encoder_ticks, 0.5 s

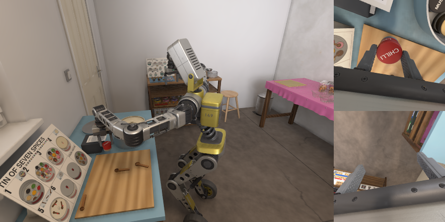R joints 142 72 -108 111 -64 114 -107, 330 -340 1077, 0 0 -100, 53 85 0, 110. L joints 88 64 -81 88 -92 97 -29, 470 384 900, 0 1 -100, -80 -60 -1, 51. Torso joints 326. Base. Camera -204 1027 1508, 36 -83 -43, -92 -38 -4
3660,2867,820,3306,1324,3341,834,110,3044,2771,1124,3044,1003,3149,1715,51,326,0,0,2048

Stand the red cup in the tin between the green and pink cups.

3660,2867,821,3306,1324,3341,834,110,3093,2646,1159,3100,1042,3225,1867,35,326,0,0,2048
